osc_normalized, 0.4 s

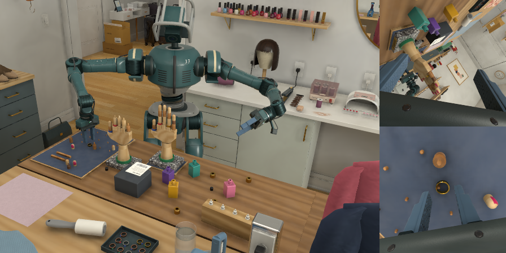R 349 -432 49, 0 0 -100, 78 -63 0, 35. L 546 304 212, 37 -85 -38, 72 0 70, 100. Base. Camera 2016 -13 960, -89 5 -45, 4 100 3

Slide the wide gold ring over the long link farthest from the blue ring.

[0.001, 0.003, -0.134, 0.000, 0.000, 0.000, 0.36, 0.000, 0.000, 0.000, 0.000, 0.000, 0.000, -0.81, 0.000, 0.000, 0.000]
